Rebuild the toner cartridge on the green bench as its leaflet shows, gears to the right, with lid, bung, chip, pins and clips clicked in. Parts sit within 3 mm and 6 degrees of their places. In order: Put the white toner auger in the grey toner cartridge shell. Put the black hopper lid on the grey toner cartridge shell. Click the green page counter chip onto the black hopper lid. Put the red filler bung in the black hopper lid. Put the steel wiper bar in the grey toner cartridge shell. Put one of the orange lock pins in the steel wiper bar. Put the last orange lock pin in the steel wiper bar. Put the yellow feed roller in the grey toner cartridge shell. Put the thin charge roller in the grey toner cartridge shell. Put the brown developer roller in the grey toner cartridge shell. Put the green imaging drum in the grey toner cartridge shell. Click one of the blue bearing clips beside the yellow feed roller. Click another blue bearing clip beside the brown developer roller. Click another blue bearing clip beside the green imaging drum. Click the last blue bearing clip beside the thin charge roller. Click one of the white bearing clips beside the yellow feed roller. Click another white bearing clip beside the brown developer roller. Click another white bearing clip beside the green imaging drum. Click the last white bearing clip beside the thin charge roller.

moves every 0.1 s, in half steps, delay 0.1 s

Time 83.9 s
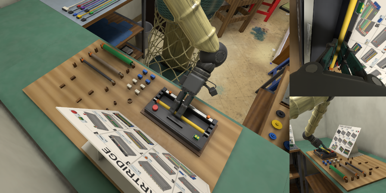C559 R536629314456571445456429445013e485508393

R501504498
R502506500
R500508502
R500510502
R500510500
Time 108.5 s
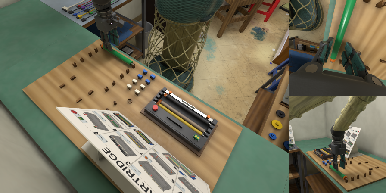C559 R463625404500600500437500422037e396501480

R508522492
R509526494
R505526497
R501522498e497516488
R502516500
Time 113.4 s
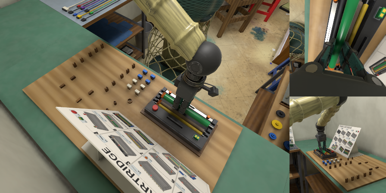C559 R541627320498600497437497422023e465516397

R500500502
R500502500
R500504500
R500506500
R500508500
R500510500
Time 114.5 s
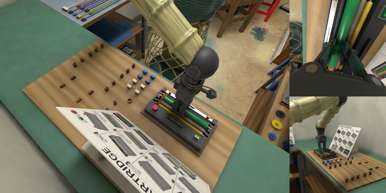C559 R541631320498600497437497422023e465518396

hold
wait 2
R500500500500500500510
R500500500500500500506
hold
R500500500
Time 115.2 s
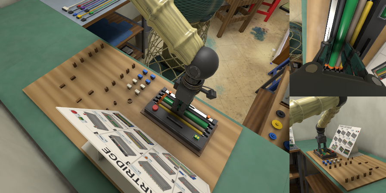C559 R540631320498600497437497422030e465518396

hold
hold
R500492500e496500501
R500482502e493496504
R498472507500494500500
R493470514500486500500
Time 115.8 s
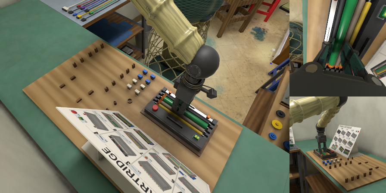C559 R540629320498600497437497422030e464517396

R485480532500470500500
R476494553500454500503e450492524
R471500567502440500500e437498529
R466500574502432500500e432498535
R467500576502430500500e435500536
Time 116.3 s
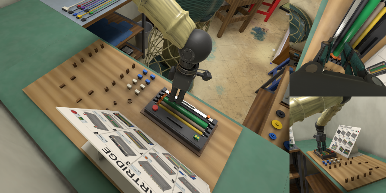C559 R536625331499600497467497406033e454514402

R467500576502432501500e440502535
R467500576502432501500e441500537
R467500576502430501500e441502539
R467502576502430501500e445504538
R467506576504432501500e449504537
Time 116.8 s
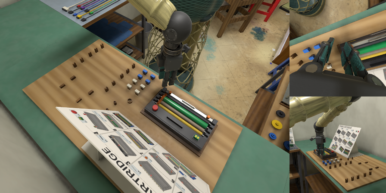C559 R527625352500600498532498405033e437513413

R470514571504436501500e455508534
R473522560502444501500e461512528
R481518540500462502500e477510516
R491512521502482501500
R498506509502494500500
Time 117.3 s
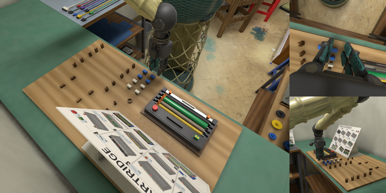C559 R519629369500600499576499436033e426515421

R500502502500498500500
hold
hold
R497504495
R494510491500502500500
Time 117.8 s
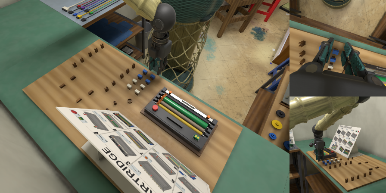C559 R519630370500600500578500438033e426515421

R493516489
R493518489500502500500
R496518493
R497516497
R498510499
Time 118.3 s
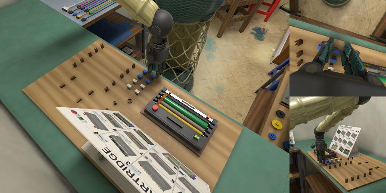C559 R517634367500600500578500437033e426518420

R500506500
Re496508501
hold
hold
R500500500
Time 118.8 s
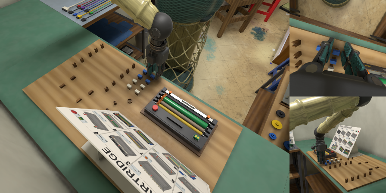C559 R517635367500600500578500437033e425519420

R500500500500500500467
hold
R500500500
hold
hold
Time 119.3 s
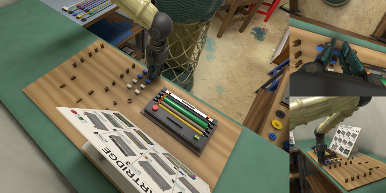C559 R517635367500600500578500437021e425519420

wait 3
R500492500
R502480500
R503460497
R508446490e504474507
R520450471e517484492
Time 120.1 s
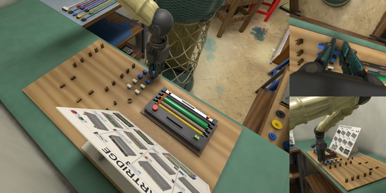C559 R517631367500600500578500437021e426516421

R533468451e535494473
R547484431e553508454
R555494419e561516446
R556498415500500500500e565520445
R555500413e567522447
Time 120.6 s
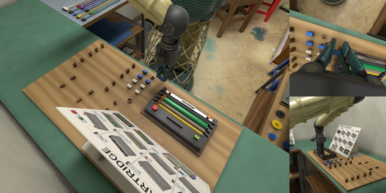C559 R527623352500600501578500437021e436516413

R555502413e566522451
R558500414e569526453
R558498414e571528454
R555500413e574528458
R555502413e580528458
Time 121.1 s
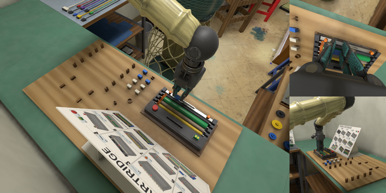C559 R542623328500600501578501437021e455523399

R557502412e581532462
R557500412e586536463
R556502415e591536466
R550508424e586536471
R540510437e573534478
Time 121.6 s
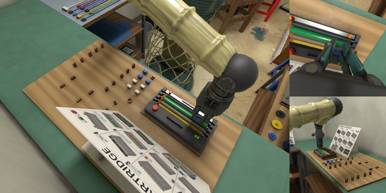C559 R557623304500600501578501437021e478532388

R527510457
R513504476
R504502493
hold
hold
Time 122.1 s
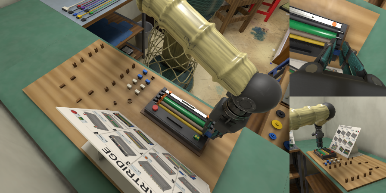C559 R563625294500600500578500437021e490538385

R500502500
R500504498
R500506498
hold
R502504501
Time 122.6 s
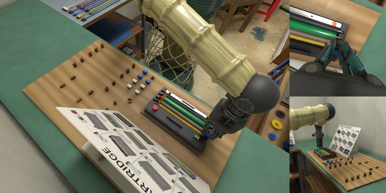C559 R563626294500600500578500437021e490539385

R502506500
R502510500
R501510498
R504510499
R502510500
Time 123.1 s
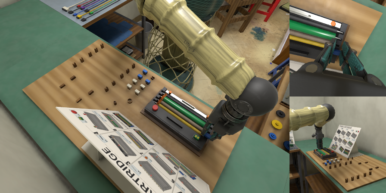C559 R564628294500600500578500437021e491540385

R498510500
R498514500
R498520500
R498524500
R498528500
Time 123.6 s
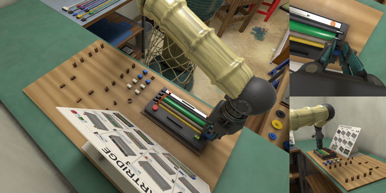C559 R564629294500600499578500437021e491540385

R500532500
R500502498502500500500
hold
hold
hold
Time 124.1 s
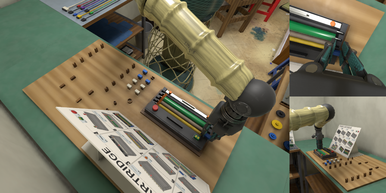C559 R564630294500600499578500437021e491540385

hold
hold
R498498500502500500510
R498498500502500500508
hold
hold
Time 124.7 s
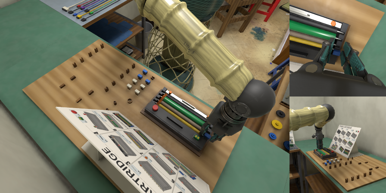C559 R564630294500600500578500437029e491540385

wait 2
R500492500
R500482502
R497470505
R492464510
R480474527e458474512
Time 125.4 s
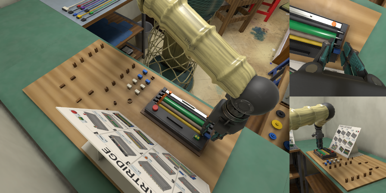C559 R563626294500600500578500437029e491537385

R466486547500500500503e432474518
R449496564e417468524
R442498576e410466530
R440500582e406466537
R438500583502498500500e412468537
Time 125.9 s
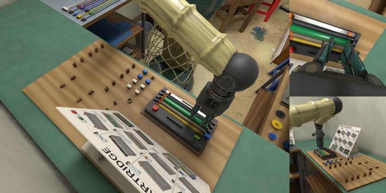C559 R553622308500600499578500437032e473529390

R438500583e417468540
R438500583e418472544
R438500583e422474545
R438500583e427476546
R438502583e428478550
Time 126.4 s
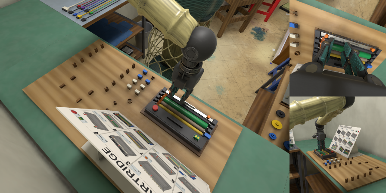C559 R537622330500600499578499438032e450520402

R438504583e430480552
R438510583e431484554
R439520580500498500500e438494550
R445528571e447500544
R455530560e457504535
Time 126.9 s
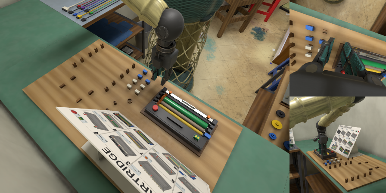C559 R520624353500600499579499438032e431515417

R471522540e473506523
R484514520502500501500e488506509
R496506507
hold
hold
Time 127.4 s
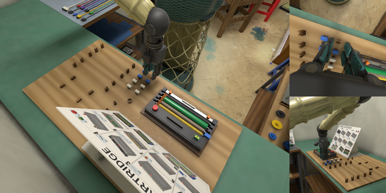C559 R513630363500600500579500438032e424516422

hold
R497504495
R494510491500502500500
R491516488
R491518488500502500500
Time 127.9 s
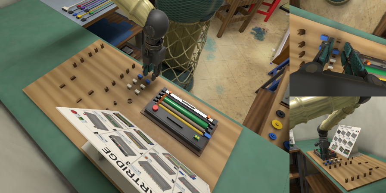C559 R512631362500600500578500438032e425516422

R496518493
R499514496
R500510498
R500506500
R500504502
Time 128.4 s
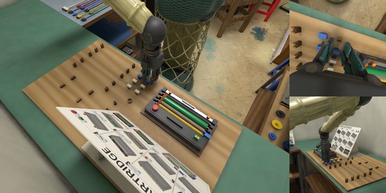C559 R511635360500600500578500437032e425519421

hold
R500500500
R500500500500500500468
hold
hold
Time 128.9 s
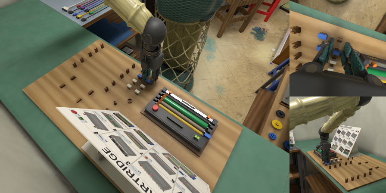C559 R511635360500600500578500437031e425519420

hold
hold
hold
R500490500
R500476500e496494507
R502458500e495484512
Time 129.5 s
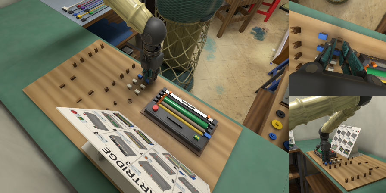C559 R511635360500600500578500437021e425518421

R503448497e497474513
R511452487
R525466475
R543486455e541502464
R558496435e555516448
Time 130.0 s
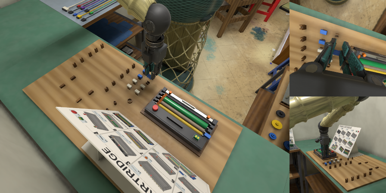C559 R514623357500600500578500437021e426513421

R569500426e566520441
R570500424e570518442
R572500421e575522443
R572500421e576524447
R570500422e577524451
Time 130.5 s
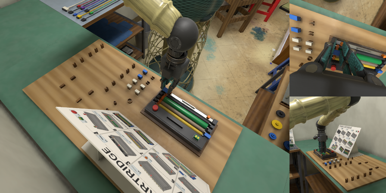C559 R531623337500600501578501437021e444518406

R572500421e580524454
R572500421e584528455
R572500421e587530459
R570502422e588532463
R570504424498500499500e592532465
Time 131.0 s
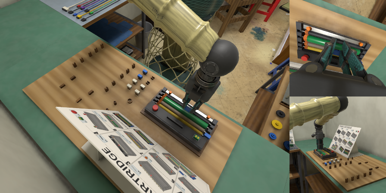C559 R550623315500600501578501437021e467526393

R563506429e588534471
R553510440e577534477
R533508459498500500500e554526485
R518506479
hold
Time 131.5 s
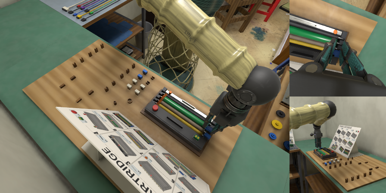C559 R566625298500600501578501437021e489536386

R500500498
hold
hold
hold
R500502500
R501504498
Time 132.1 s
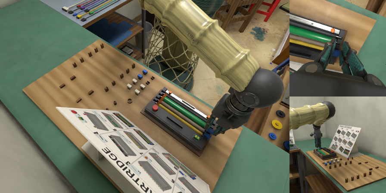C559 R566625297500600500578500437021e490536385

R501504498
R500504500
R500506502
R502508500
R503510497
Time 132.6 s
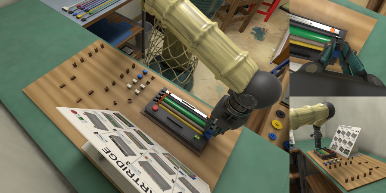C559 R566627297500600500578500437021e490537385

R504510499
R502510500
R500514500
R500514500
R500516500
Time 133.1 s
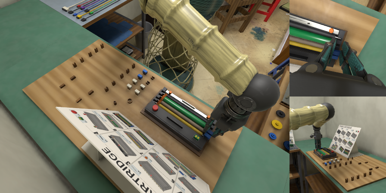C559 R567629297500600500578500437021e492538385

R500520500
R500524500
R500530500
R500502498500500500500
R500500498502500500500
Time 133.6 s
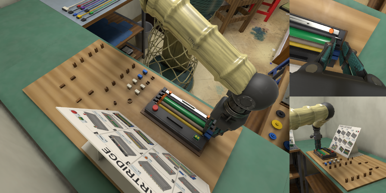C559 R567629297499600499578500437021e492538385

hold
hold
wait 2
R500500500
hold
hold
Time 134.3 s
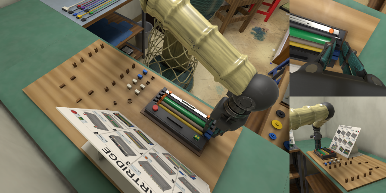C559 R567629297499600499578500437021e492537385

hold
hold
R500500500500500500510
R500500500500500500508
hold
hold
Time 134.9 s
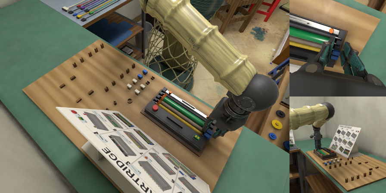C559 R567629297499600500578500437029e492537385

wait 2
R500492500
R500484500
R497472503501500498500
R493466512
R478474530500500500500
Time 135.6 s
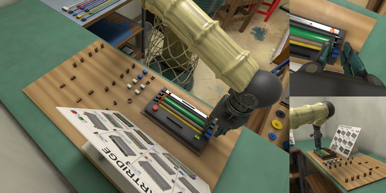C559 R566625297500600500578500437029e491536385

R465490552500500500503e438470517
R450496567e417470524
R441498578e410466530
R438498585e413464533
R439500587e414468537
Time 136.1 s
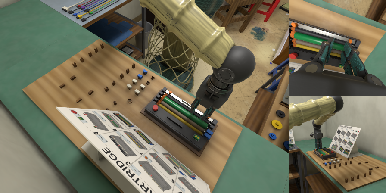C559 R555623314500600499578499437032e473526391

R438502585e419470540
R438500585e423472541
R440500586e426472544
R438500585e427476546
R438500585e428476550
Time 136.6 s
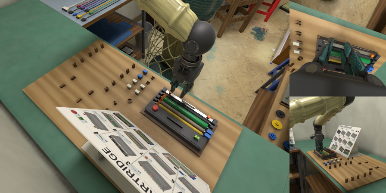C559 R538623337501600499578499437032e452517402

R438500585e432478551
R438500585e435482553
R438504585e435480557
R438510585e437486556
R442518582502498500500e439494556
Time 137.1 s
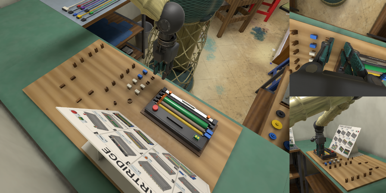C559 R522623360501600499578499437032e433511417

R446528575e448502548
R454530565e458506539
R471522542e473506525
R487512522e486506512
R494506508
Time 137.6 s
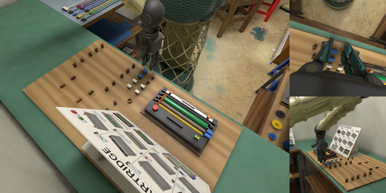C559 R510629377501600500578499438032e420511429

hold
hold
hold
R499504496
R494510491
R491516488500502502500
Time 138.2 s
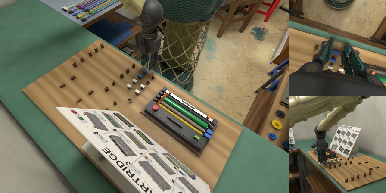C559 R509630377501600500578499438032e419511430

R493518487
R496516493
R497514497
R498510499
R500506500
